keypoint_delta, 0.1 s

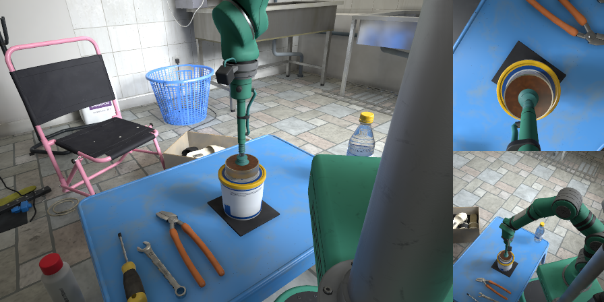R 24 348 565, 0 100 0, -98 0 18, 0. Camera 889, -2 49 87, 100 4 0

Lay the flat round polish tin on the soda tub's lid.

R500504501499501499499501499
